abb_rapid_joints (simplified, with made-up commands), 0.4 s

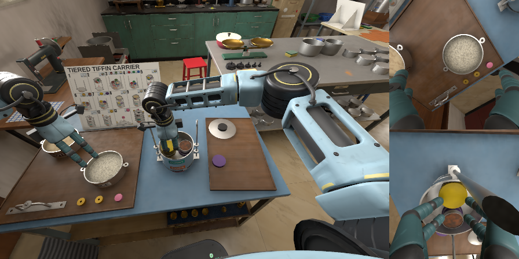R joints 97 14 -105 86 -88 81 -101, 488 -25 118, 7 -9 -99, 99 -14 8, 37, tips 19 -26 131, 19 27 131, -19 26 131, -19 -26 131. L joints 97 57 -95 97 -86 91 -99, 497 282 175, 0 0 -100, -74 -67 0, 112, tips 19 82 121, 19 -84 120, -19 -84 120, -19 84 120. Torso joints 663. Base. Head -15 48. Camera 130 -19 582, 64 -17 -75, -26 -97 0
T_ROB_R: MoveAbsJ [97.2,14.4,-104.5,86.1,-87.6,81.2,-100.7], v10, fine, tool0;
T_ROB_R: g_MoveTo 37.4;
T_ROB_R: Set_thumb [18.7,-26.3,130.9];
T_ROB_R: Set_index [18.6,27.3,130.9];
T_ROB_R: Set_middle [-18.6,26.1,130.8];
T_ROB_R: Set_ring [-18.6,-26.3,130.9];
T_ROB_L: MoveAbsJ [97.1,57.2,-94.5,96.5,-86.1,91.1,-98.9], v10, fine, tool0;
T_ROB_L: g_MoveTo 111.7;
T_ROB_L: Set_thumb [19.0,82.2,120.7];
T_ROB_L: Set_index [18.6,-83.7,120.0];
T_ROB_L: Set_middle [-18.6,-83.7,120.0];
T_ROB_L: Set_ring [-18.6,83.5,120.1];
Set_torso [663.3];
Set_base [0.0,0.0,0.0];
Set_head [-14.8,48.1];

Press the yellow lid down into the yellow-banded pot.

T_ROB_R: MoveAbsJ [96.9,13.9,-104.9,85.6,-87.8,81.3,-100.5], v10, fine, tool0;
T_ROB_R: g_MoveTo 22.6;
T_ROB_R: Set_thumb [18.7,-20.2,131.0];
T_ROB_R: Set_index [18.6,20.8,130.8];
T_ROB_R: Set_middle [-18.6,20.0,130.8];
T_ROB_R: Set_ring [-18.6,-20.1,130.9];
T_ROB_L: Set_thumb [19.0,84.2,119.2];
T_ROB_L: Set_index [18.6,-84.3,119.5];
T_ROB_L: Set_middle [-18.6,-84.2,119.6];
T_ROB_L: Set_ring [-18.6,84.0,119.7];
Set_base [0.0,-0.1,0.0];
